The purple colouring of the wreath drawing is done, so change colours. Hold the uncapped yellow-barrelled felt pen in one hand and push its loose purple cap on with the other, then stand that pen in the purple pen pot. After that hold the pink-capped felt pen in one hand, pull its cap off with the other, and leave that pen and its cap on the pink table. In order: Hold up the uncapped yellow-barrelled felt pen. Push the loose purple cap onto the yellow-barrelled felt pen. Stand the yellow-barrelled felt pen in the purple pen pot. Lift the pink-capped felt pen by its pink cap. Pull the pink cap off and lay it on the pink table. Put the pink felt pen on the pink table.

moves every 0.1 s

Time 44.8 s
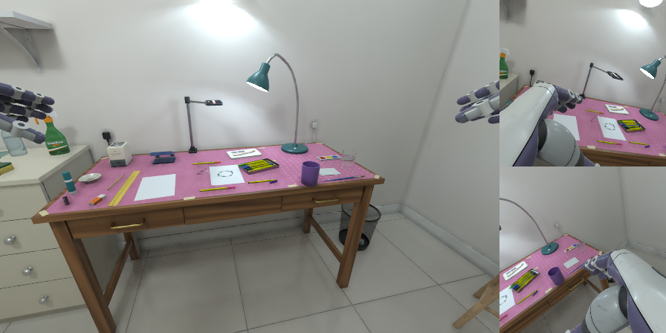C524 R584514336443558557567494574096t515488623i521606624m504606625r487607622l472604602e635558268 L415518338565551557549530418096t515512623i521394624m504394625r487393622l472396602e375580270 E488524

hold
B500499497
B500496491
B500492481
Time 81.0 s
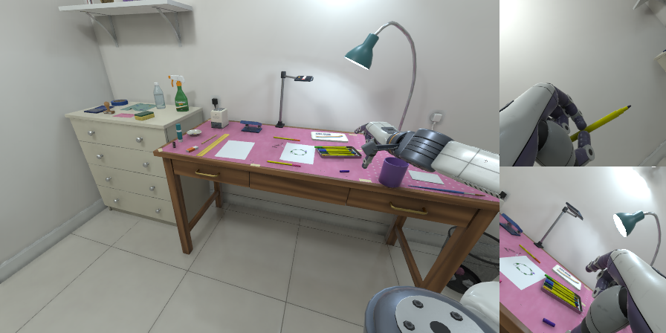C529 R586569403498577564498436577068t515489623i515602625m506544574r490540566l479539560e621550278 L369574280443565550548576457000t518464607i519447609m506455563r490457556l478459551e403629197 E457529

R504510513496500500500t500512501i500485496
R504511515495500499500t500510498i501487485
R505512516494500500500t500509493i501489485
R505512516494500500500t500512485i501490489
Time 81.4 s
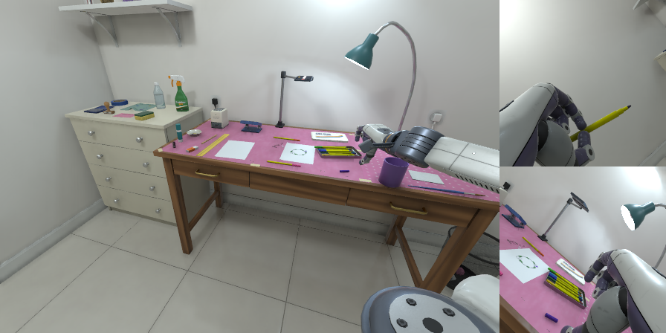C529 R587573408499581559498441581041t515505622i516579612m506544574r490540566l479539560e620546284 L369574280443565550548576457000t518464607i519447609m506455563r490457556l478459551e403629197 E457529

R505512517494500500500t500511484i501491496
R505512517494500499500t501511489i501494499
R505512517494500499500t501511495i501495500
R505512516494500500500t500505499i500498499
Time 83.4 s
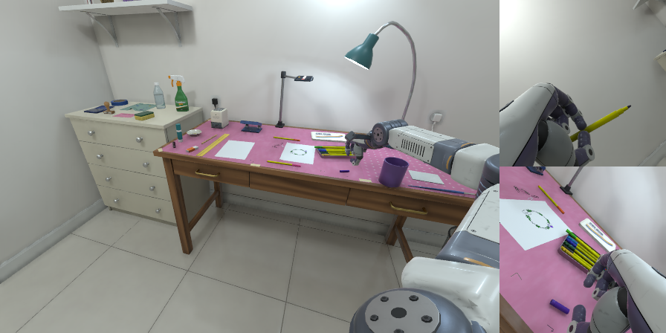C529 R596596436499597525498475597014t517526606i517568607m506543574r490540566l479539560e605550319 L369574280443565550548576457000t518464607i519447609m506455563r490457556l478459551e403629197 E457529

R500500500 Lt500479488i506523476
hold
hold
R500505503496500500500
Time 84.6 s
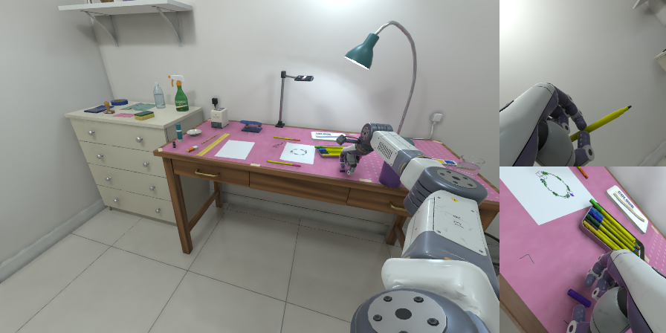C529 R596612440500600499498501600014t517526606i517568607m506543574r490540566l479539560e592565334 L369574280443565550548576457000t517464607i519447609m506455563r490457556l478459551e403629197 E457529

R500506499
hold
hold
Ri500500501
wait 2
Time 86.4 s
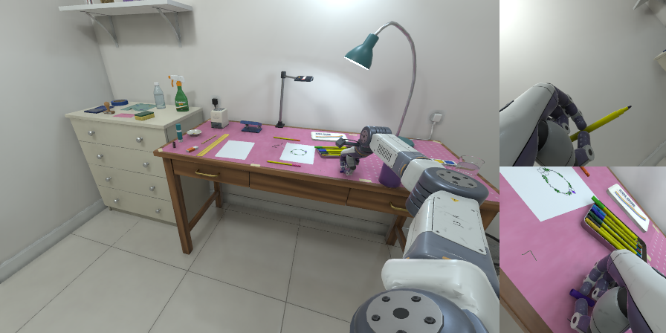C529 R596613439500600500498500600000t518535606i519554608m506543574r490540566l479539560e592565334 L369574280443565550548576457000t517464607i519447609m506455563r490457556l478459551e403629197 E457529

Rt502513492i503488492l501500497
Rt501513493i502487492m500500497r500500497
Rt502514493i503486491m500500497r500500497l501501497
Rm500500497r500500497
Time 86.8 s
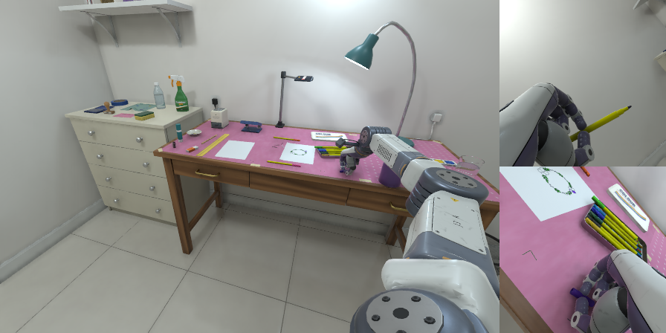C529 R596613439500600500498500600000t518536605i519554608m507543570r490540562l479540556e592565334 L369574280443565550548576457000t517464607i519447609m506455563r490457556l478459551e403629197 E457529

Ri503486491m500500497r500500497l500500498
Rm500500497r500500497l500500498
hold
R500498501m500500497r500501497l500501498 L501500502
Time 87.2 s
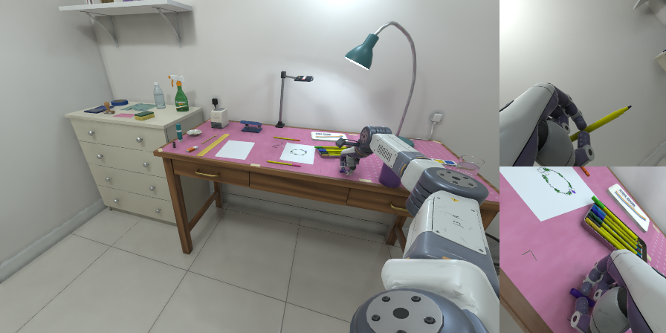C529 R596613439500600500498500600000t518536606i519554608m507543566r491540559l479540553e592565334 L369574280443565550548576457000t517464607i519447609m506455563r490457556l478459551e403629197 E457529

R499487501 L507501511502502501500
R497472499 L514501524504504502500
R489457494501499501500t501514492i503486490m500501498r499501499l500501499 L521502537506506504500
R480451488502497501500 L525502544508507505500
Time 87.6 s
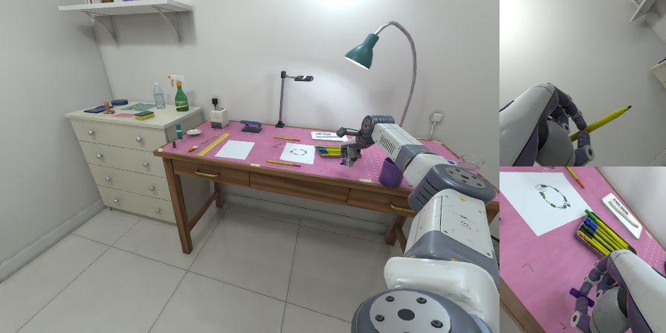C529 R594601438499600501497499600000t518536606i519554608m507544564r490541557l478541552e593563333 L375574291443559557543580459000t517464607i519447609m506455563r490457556l478459551e406631202 E457529

R470453482504495501500 L528502548509508505500
R462458476505495502500m500501499r500502499l500500499 L529503550509509505500
R455467473505494502500 L529502550509509505500e517505522
R450475472505494503500 L529503550509509505500e504498517
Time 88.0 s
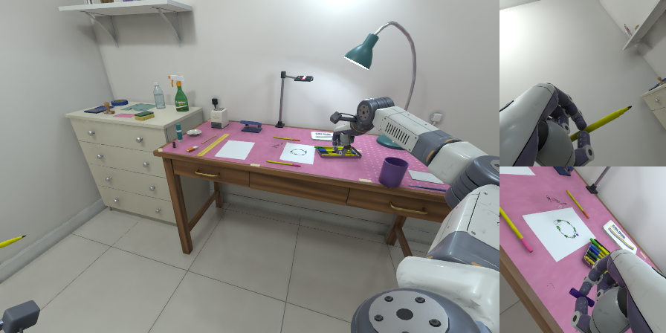C529 R578585429498600507490493599000t518536606i519554608m507545562r490543556l478542551e601555325 L387575311447548570533587464000t517464607i519447609m506454563r490457556l478459551e415635211 E457529

R447484474504494503500 L528502550509508505500e493492515
R445489475504495503500 L528503550509508505500e491490516
R443493476504495502500 L529503550509509505500e490487519
R442495476504495502500 L528503550509509505500e488485521
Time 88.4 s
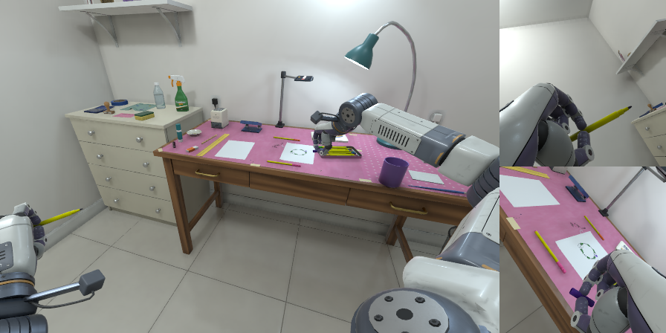C529 R557581420495599513484486598000t518536606i519554608m507545562r490543556l478542551e605550319 L398575331452536580523593472000t517464607i519447609m506454563r490457556l478459551e412631218 E457529

R443496477504495502500 L527502549509509505500e495486525
R442497477504496502500 L528502550508508505500e508491530
R442498478504496502500 L528502550508508505500t501480489i506523475e512491532
R441499477503495502500 L528502550509508505500e515491533
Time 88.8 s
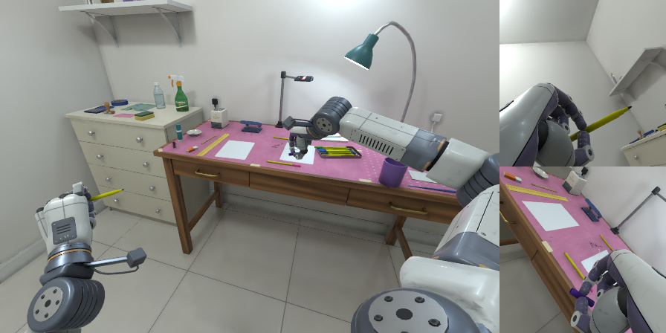C529 R534580411492598519479480596000t518536606i519554608m507545562r490543556l478542551e603552322 L409576351459523588514597481000t517464607i519447609m506455563r490457556l478459551e413627230 E457529

R442499478503495502500 L524503545508508505500
R442499477504496502500 L522503540507507504500
R442499477504496502500 L517501530505506503500e506488521
R442499477504496502500 L512501521504504502500e494484515
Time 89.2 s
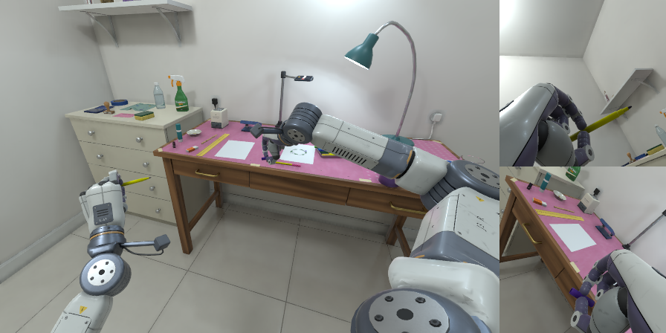C529 R511579402488597523474475593000t518536606i519554608m507545562r490543556l478542551e596560330 L418576365467513593507599489000t517464607i519447609m506454563r490457556l478459551e419623240 E457529

R443499478503495501500 L505500510e491488508
R442499478504495501500t501514493i503485489e461526528
R442499478504496502500e457525527
R441500477504496502500e454521525 L500499500
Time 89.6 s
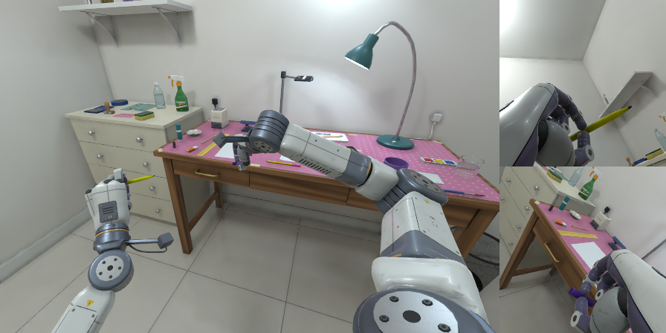C529 R488579394485595527469469590000t518536606i519554608m507545562r490543556l478542551e582570341 L419576367467512594507599490000t517464607i519447609m506454563r490457556l478459551e417620243 E457529

R441500477504496501500
R442499478504496501500
R443499478504496502500
R444500478504495502500
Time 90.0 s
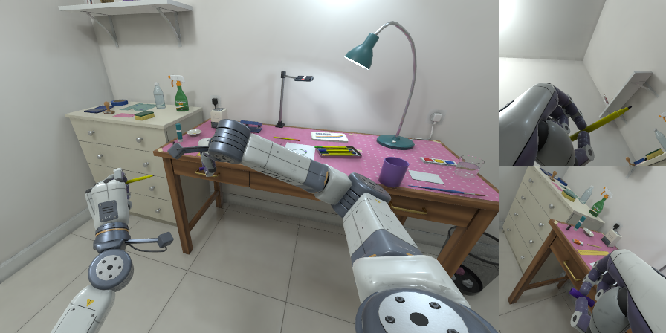C529 R465578385481593531465464586000t518536606i519554608m507545562r490543556l478542551e562577349 L419576367467512594507599490000t517464607i519447609m506454563r490457556l478459551e417620243 E457529

R448500479504496501500
R454500482503496501500
R465499486
R476500491502498501500e479499502
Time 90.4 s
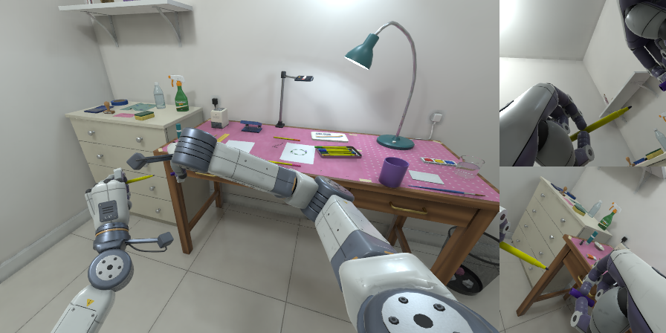C529 R449578379479592534462461583000t518536606i519554608m507545562r490543556l478542551e544581352 L419576367467512594507599490000t517464607i519447609m506454563r490457556l478459551e417620243 E457529

R487500495e489498501
hold
hold
hold
R497500500500499500500 L499500500500501500500
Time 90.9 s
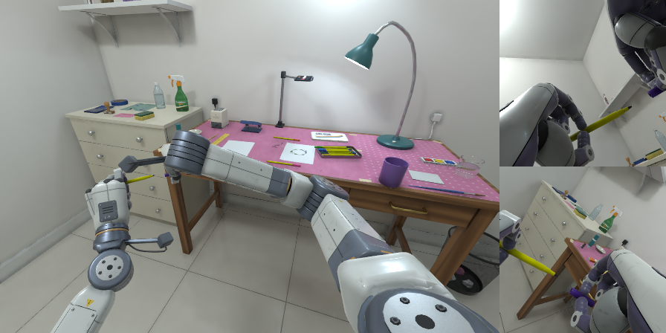C529 R446578378478591535461459583000t518536606i519554608m507545562r490543556l478542551e541581352 L419576367467512594507599490000t517464607i519447609m506454563r490457556l478459551e417620243 E457529

R492500500500498500500 L499500501500502500500
R488499500500497500500 L499500502500504500500
R486499500499496500500 L499501502500504500500
R488499500500496500500 L498500502500504500500
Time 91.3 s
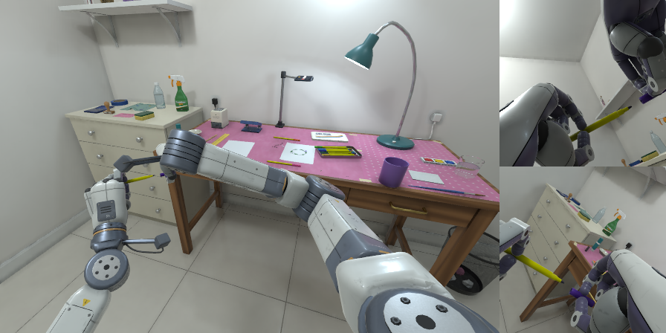C529 R443578378477591534458460581000t518536606i519554608m507545562r490543556l478542551e539581352 L418576368471512595506599490000t517464607i519447609m506454563r490457556l478459551e416619242 E457529

R491499500
L499500501
hold
R500500500
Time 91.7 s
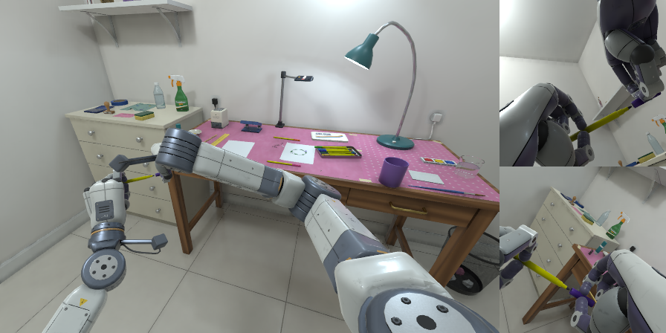C529 R440578378476591533456459580000t518536606i519554608m507545562r490543556l478542551e537581352 L418576368473512596506599489000t517464607i519447609m506454563r490457556l478459551e415618242 E457529

hold
hold
Rt501513494i504484488
hold
R499500500499500501500
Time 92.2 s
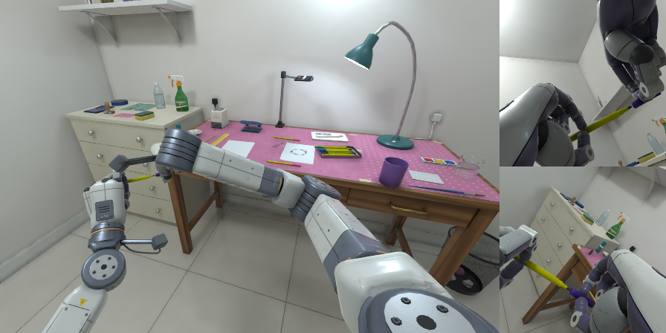C529 R440578378476591533456459580000t518536606i519554608m507545562r490543556l478542551e537581352 L418576368473512596506599489000t517464607i519447609m506454563r490457556l478459551e415618242 E457529

R497501499
R495501497
R494501497
R494500497
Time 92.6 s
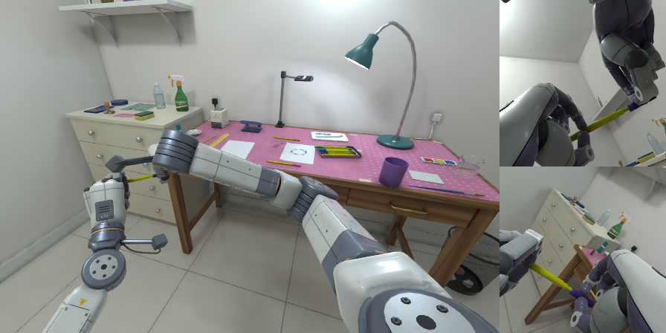C529 R438578377476591533457460581000t518536606i519554608m507545562r490543556l478542551e536581352 L418576368473512596506599489000t517464607i519447609m506454563r490457556l478459551e415618242 E457529

R495500498
hold
hold
hold
R500499498500505500500
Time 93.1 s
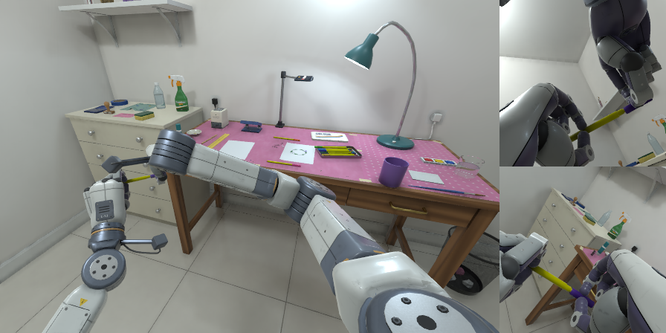C529 R437578377476591533457460581000t518536606i519554608m507545562r490543556l478542551e534581352 L418576368473512596506599489000t517464607i519447609m506454563r490457556l478459551e415618242 E457529

R500499496500510500500
R499499495
R498500497500504500500
hold
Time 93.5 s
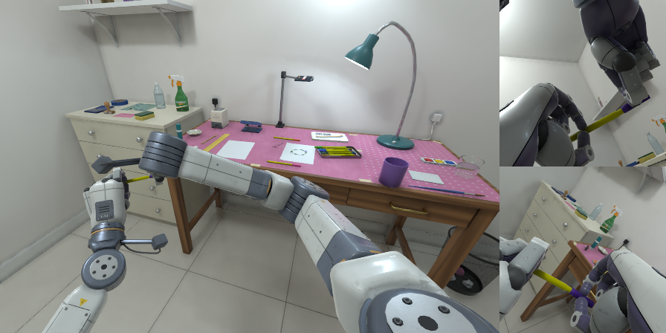C529 R437578375478591535465459584000t518536606i519554608m507545562r490543556l478542551e530581352 L418576368473512596506599489000t517464607i519447609m506454563r490457556l478459551e415618242 E457529

hold
R499500500
R498500501
R498500502
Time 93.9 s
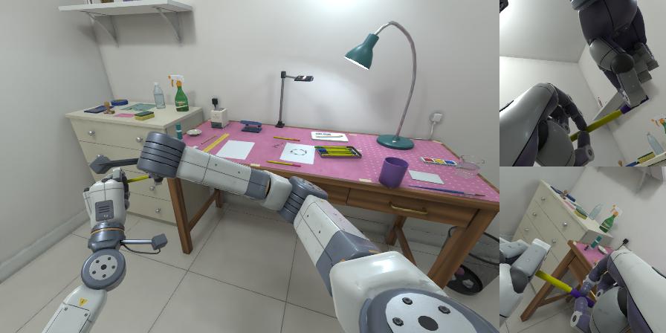C529 R437578376479591535465460584000t518536606i519554608m507545562r490543556l478542551e530581352 L418576368473512596506599489000t517464607i519447609m506454563r490457556l478459551e415618242 E457529

R499500502500499500500
R499500502500497500500
R499500502500495500500
R499500501500494500500
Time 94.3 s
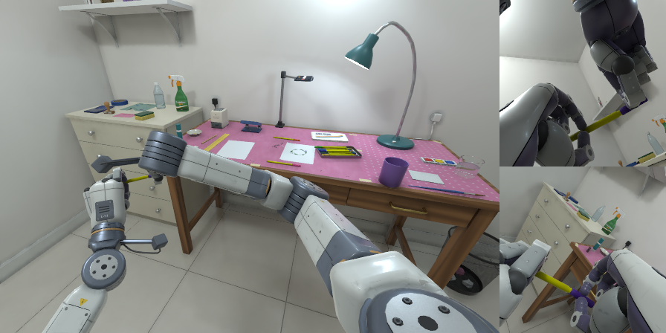C529 R436578376477591534462460583000t518536606i519554608m507545562r490543556l478542551e530581352 L418576368473512596506599489000t517464607i519447609m506454563r490457556l478459551e415618242 E457529

R500500499500494500500
R500500499500495500500
R500500500500496500500 Lt501480490i506523474
hold
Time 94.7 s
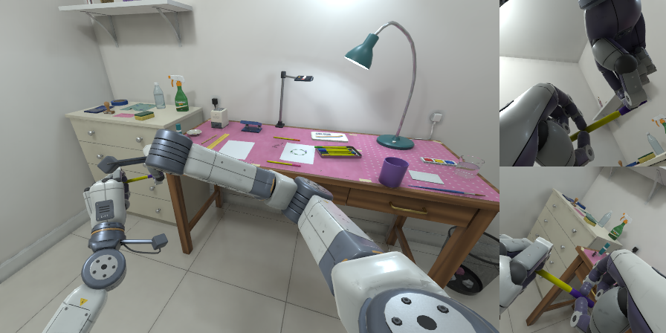C529 R436578376475591532456460580000t518536606i519554608m507545562r490543556l478542551e533581352 L418576368473512596506599489000t517464607i519447609m506454563r490457556l478459551e415618242 E457529

hold
hold
hold
R498500499t500516492i504482485
R496500498t501520489i505479481
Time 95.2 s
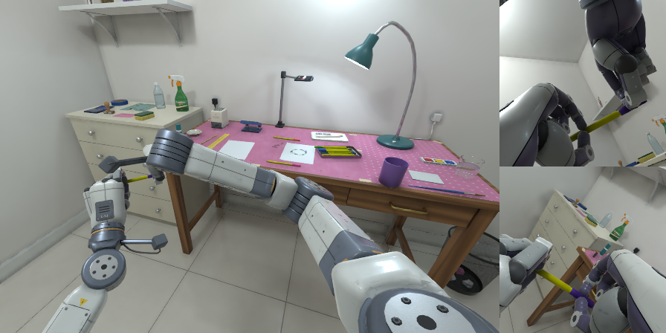C529 R436578376475591532456460580000t518536606i519554608m507545562r490543556l478542551e533581352 L418576368473512596506599489000t517464607i519447609m506454563r490457556l478459551e415618242 E457529

R494500497t501521488i505479480
R493500496t501522488i505478480
R491500495
R490500494 L503500501500501500500
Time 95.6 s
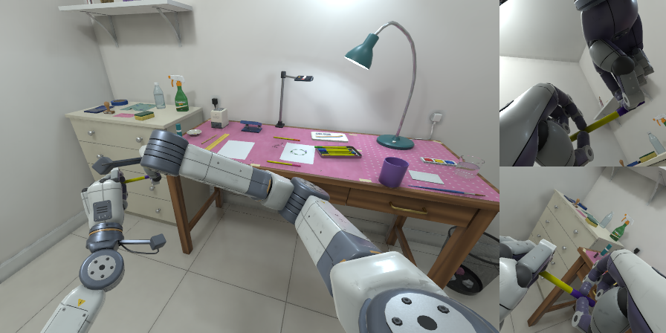C529 R433578375475591532456460580000t516537606i519554609m507545562r490543556l478542551e531581352 L417576368472512595506599489000t516464607i519447609m506454563r490457556l478459551e414618242 E457529

R490500494i506477478
R491500494
R492500495
R493500495
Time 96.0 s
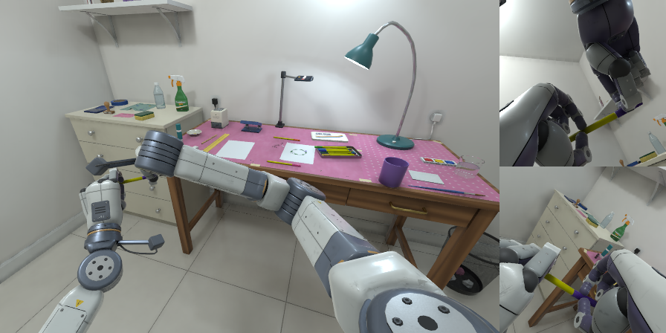C529 R432578374475591532456460580000t514537606i519554609m507545562r490543556l478542551e528582351 L416576368473512595507599490000t514464607i519447609m506454563r490457556l478459551e414618242 E457529

hold
hold
Rt506521488 L508500502t506480491
hold
hold
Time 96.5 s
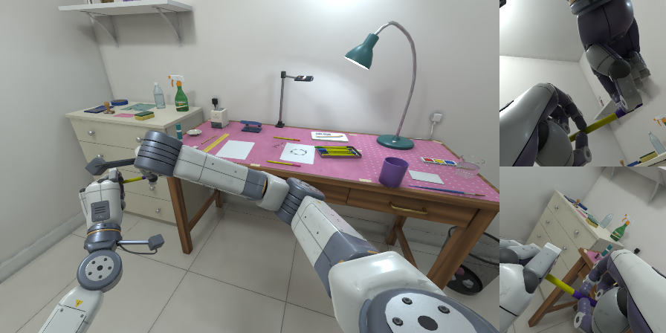C529 R431578374475591532456460580000t514537606i519554609m507545562r490543556l478542551e528582351 L416576368473512595507599490000t514464607i519447609m506454563r490457556l478459551e414618242 E457529

hold
hold
R499500497e502497501
R502500499
R504500500
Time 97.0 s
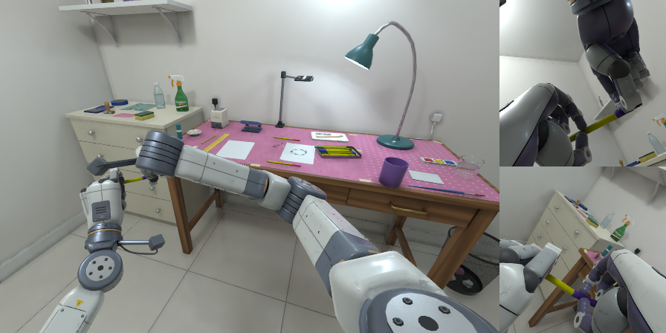C529 R432578374475591532456460580000t515537606i519554609m507545562r490543556l478542551e529581352 L417576368473512596507599489000t514464607i519447609m506454563r490457556l478459551e414618242 E457529

R503500500
R501500500
hold
hold
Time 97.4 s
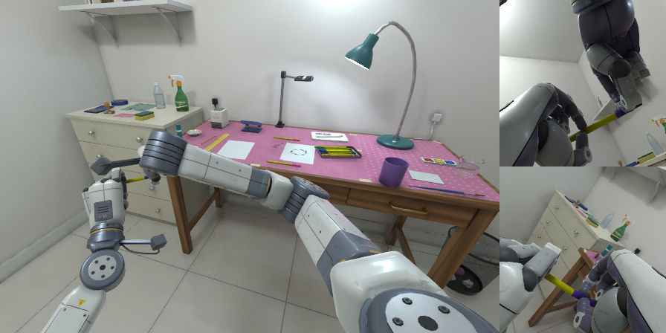C529 R433578375475591532456460580000t515537606i519554609m507545562r490543556l478542551e530581352 L418576368473512596506599489000t514464607i519447609m506454563r490457556l478459551e414618242 E457529

R501500500t506518490i505479480
R503500501t506516492i505480482
R504500502t506514493i505481483 Lt507480490
R503500502t505513494i504482484
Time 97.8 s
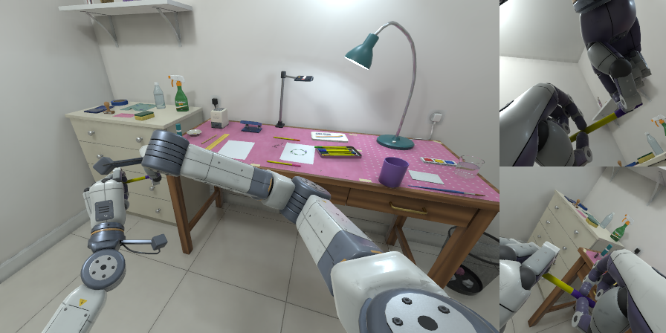C529 R434578375475591532456460580000t517536606i519554608m507545562r490543556l478542551e531581352 L418576368474512596506599489000t516464607i519448608m506454563r490457556l478459551e414618242 E457529

Rt503513494i504483485
Rt503513495i504484486
Rt503512495
hold
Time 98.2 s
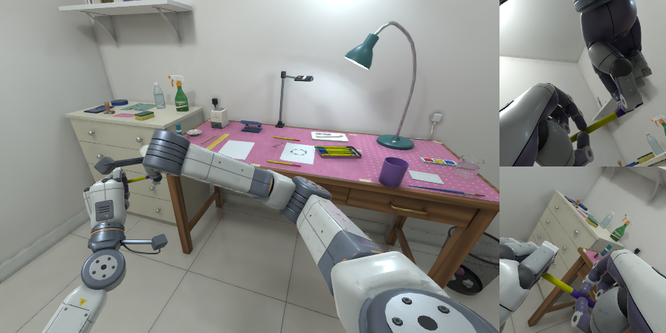C529 R434578375475591532456460580000t518536607i519553608m507545562r490543556l478542551e532581352 L418576368473512596506599489000t516465607i519448608m506454563r490457556l478459551e415618242 E457529

Ri504484487
Lt503489496i503514489
Lt500499500i500501500
Lt500502500i500498500
Lt500505500i500496499
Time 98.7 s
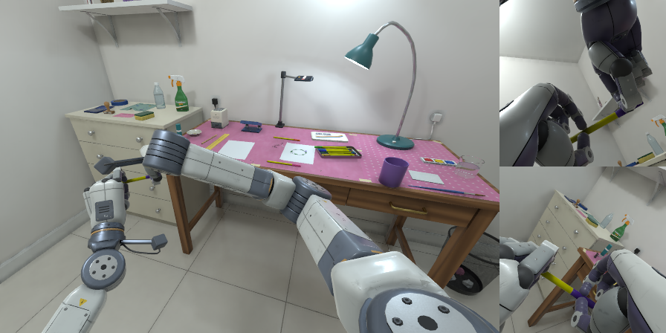C529 R434578375475591532456460580000t518536607i519553608m507545562r490543556l478542551e532581352 L418576368473512596506599489000t516466607i519447608m506454563r490457556l478459551e415618242 E457529

Rt503511495i504485487 Lt500511499i499486499m500501503r500501502l500501501
Lt500511501i498485500m500501506r500504504l500502505
Lt501504500i498490500r500501505l500501504
Rt502511496 Lt501500499m500500506r500501503l500501503
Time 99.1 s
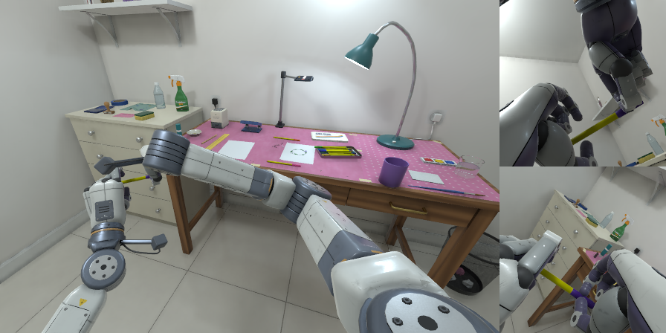C529 R434578375475591532456460580000t518536607i519553608m507545562r490543556l478542551e532581352 L418576368473512596506599489017t517475607i517432608m506456569r490459560l478460555e415618242 E457529

L504499492500498500500t501498499m500501505r500500502l501501504
L512497478500494501500m500501505r500500502l501501504
L519496466499491502500r500500502
L521495461499490502500r500500502e512521481
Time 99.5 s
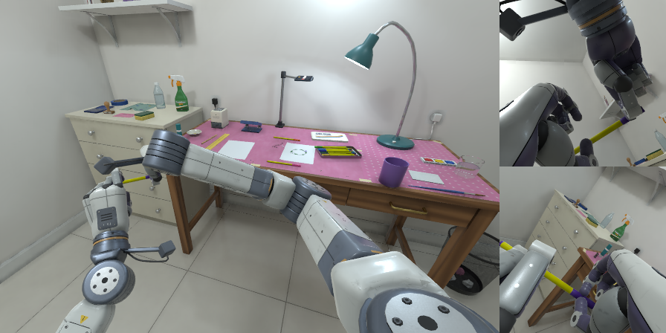C529 R434578375475591532456460580000t518536607i519553608m507545562r490543556l478542551e532581352 L423575359465512593506599489015t517474607i517432608m506457574r490459563l479461559e418623238 E457529

L516496469499492502500r500500502l500500501
L508498483r500500502
Lr500500502
hold
hold
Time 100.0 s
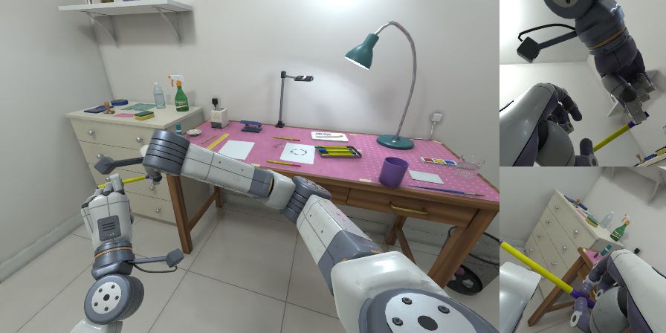C529 R434578375475591532456460580000t518536607i519553608m507545562r490543556l478542551e532581352 L426574353460512591505599489015t517474607i517432608m506457574r490459565l478461559e420627235 E457529

R505497512501500499500
R513494525501500497500
R529490531502500494500
R543488526502500492500 L501500500
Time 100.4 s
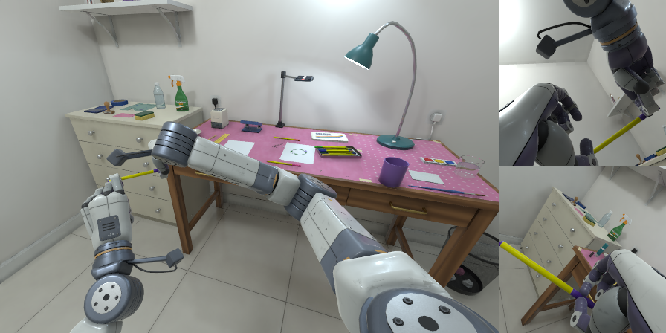C529 R438577381478592533455460580000t518536607i519553608m507545562r490543556l478542551e536579352 L426574353460512591505599489015t517474607i517432608m506457574r490459566l478461559e420627235 E457529

R553487520503500491500e543485501
R556488515503500491500
R557489513503500490500
R558489512502500490500
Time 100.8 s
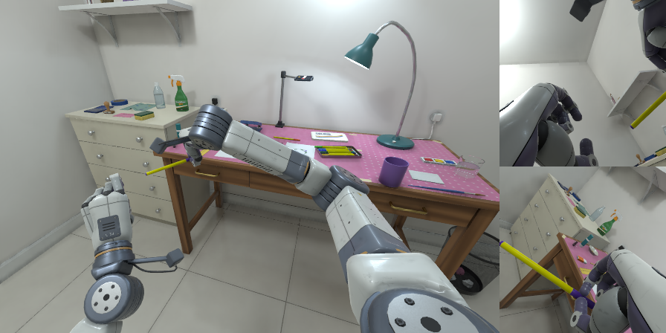C529 R461571390490592537449463578000t518536607i519553608m507545562r490543556l478542551e553574352 L426574353460512591505599489015t517474607i517432608m506457574r490459566l478461559e420627235 E457529

R558490511502500490500
R558489510502500491500
R558490510503500490500
R558489509503500490500
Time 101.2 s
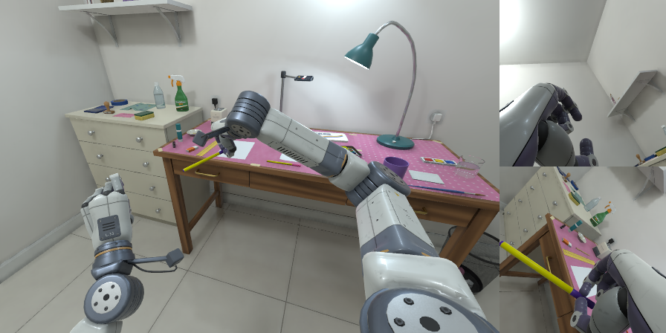C529 R484567394502591540445467577000t518536607i519553608m507545562r490543556l478542551e570569347 L426574353461512591505599489015t517474607i517432608m506457574r490459566l478461559e420627235 E457529

R558490509503500490500
R558489509502500491500
R558490509502500490500
R559490509502500490500
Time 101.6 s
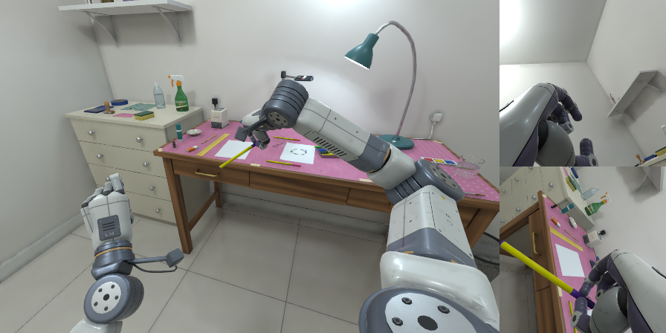C529 R508563398514589544441472575000t518536607i519553608m507545562r490543556l478542551e587563338 L426574353461512591505599489015t517474607i517432608m506457574r490459566l478461559e420627235 E457529

R558490508503500490500
R559490508503500491500
R558490508503500491500
R559490508502500490500
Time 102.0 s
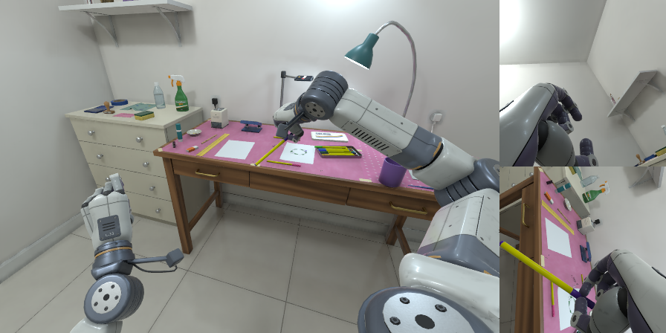C529 R528559400524585547438477574000t518536607i519553608m507545562r490543556l478542551e601556325 L426574353461512591505599489015t517474607i517432608m506457574r490459566l478461559e420627235 E457529

R558490508502500490500e524488468
R559490508503500491500e521490468
R558491508503500491500
R559491509503501490500
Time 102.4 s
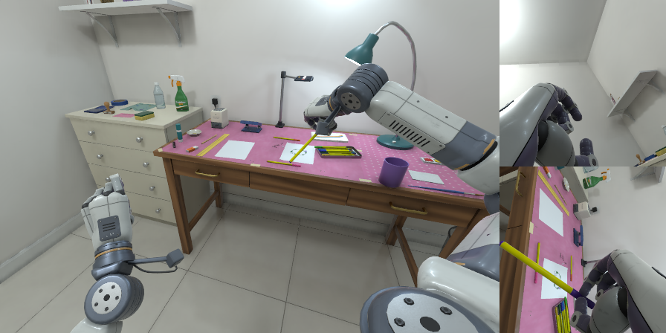C529 R555555404536579550434483574000t518536607i519553608m507545562r490543556l478542551e610552312 L426574353460512591505599489015t517474607i517432608m506457574r490459566l478461559e420627235 E457529

R559491509503500490500t501511495
R558491509503500490500
R559491509503500491500
R558491509503500491500
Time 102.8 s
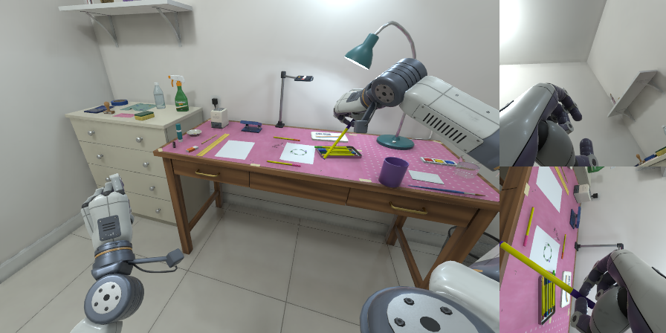C529 R578551408546571553433489573000t518536607i519553608m507545562r490543556l478542551e614549302 L426574353460512591505599489015t517474607i517432608m506457574r490459566l478461559e420627235 E457529

R559492510503500490500
R559493510503500490500e504501490
R558494511503500490500
R558495513503500490500
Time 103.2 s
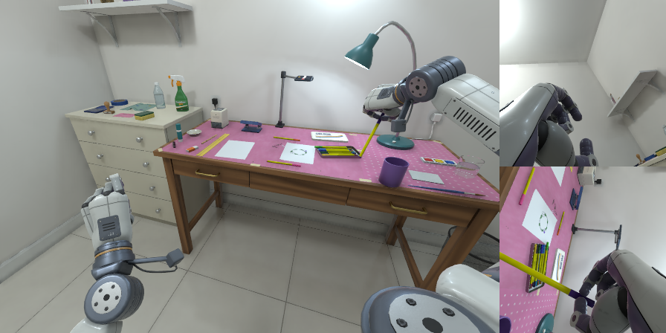C529 R602548412554563556431495573000t519536607i519553608m507545562r490543556l478542551e616549298 L426574353460512591505599489015t517474607i517432608m506457574r490459566l478461559e420627235 E457529

R557497515503500489500
R557499517503500489500
R554505523504500489500
R549512529504500490500
